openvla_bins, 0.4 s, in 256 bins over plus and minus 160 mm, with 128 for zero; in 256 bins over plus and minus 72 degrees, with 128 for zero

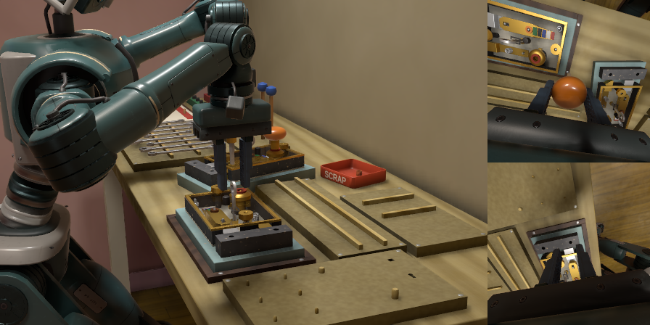R -15 27 1081, 2 96 28, -95 11 -29, 26. L -21 -68 1355, 3 96 28, -31 -26 92, 51. Base. Camera 460, -3 -96 -27

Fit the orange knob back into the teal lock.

129 132 99 128 128 128 60 134 147 74 128 129 128 95 128 128 128
